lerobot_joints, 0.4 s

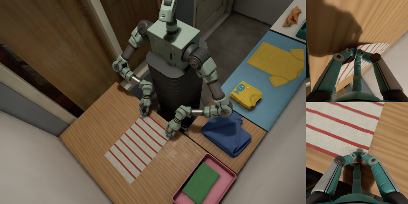R joints 47 25 -108 110 19 -84 -125, 410 -25 813, 62 24 -75, -4 -94 -33, 0, tips 0 -3 147, 3 6 149, -10 5 147. L joints 6 47 -53 116 12 -68 -35, 411 245 813, 66 -4 -75, 43 84 33, 0, tips 0 6 148, 8 -5 149, -7 -2 149. Torso joints 504. Base. Camera 647 613 2204, -23 -42 -88, -68 72 -16
{"right_j1.pos": 46.8, "right_j2.pos": 24.8, "right_j3.pos": -108.2, "right_j4.pos": 109.7, "right_j5.pos": 19.3, "right_j6.pos": -83.8, "right_j7.pos": -124.6, "right_grip.pos": 0, "right_thumb_x.pos": 0.0, "right_thumb_y.pos": -3.0, "right_thumb_z.pos": 147.5, "right_index_x.pos": 3.4, "right_index_y.pos": 5.6, "right_index_z.pos": 148.9, "right_middle_x.pos": -10.0, "right_middle_y.pos": 5.3, "right_middle_z.pos": 147.1, "left_j1.pos": 6.2, "left_j2.pos": 46.9, "left_j3.pos": -53.4, "left_j4.pos": 115.6, "left_j5.pos": 12.4, "left_j6.pos": -67.8, "left_j7.pos": -35.1, "left_grip.pos": 0, "left_thumb_x.pos": 0.0, "left_thumb_y.pos": 5.9, "left_thumb_z.pos": 147.8, "left_index_x.pos": 7.9, "left_index_y.pos": -5.3, "left_index_z.pos": 149.2, "left_middle_x.pos": -6.8, "left_middle_y.pos": -1.9, "left_middle_z.pos": 149.2, "t1.pos": 504.2, "forward.pos": 0.0, "left.pos": 0.0, "turn_left.pos": 0.0}

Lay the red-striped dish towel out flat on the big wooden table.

{"right_j1.pos": 46.5, "right_j2.pos": 24.8, "right_j3.pos": -108.4, "right_j4.pos": 109.5, "right_j5.pos": 19.2, "right_j6.pos": -83.6, "right_j7.pos": -124.5, "right_grip.pos": 31, "right_thumb_x.pos": 0.0, "right_thumb_y.pos": 26.6, "right_thumb_z.pos": 125.3, "right_index_x.pos": -32.2, "right_index_y.pos": -19.1, "right_index_z.pos": 112.4, "right_middle_x.pos": 23.1, "right_middle_y.pos": -13.3, "right_middle_z.pos": 118.1, "left_j1.pos": 6.0, "left_j2.pos": 47.0, "left_j3.pos": -53.6, "left_j4.pos": 115.4, "left_j5.pos": 12.6, "left_j6.pos": -67.4, "left_j7.pos": -35.1, "left_grip.pos": 10, "left_thumb_x.pos": 0.0, "left_thumb_y.pos": -9.9, "left_thumb_z.pos": 139.0, "left_index_x.pos": -14.2, "left_index_y.pos": 7.8, "left_index_z.pos": 134.1, "left_middle_x.pos": 16.3, "left_middle_y.pos": 9.3, "left_middle_z.pos": 134.0, "t1.pos": 504.2, "forward.pos": -0.1, "left.pos": 0.0, "turn_left.pos": 0.0}
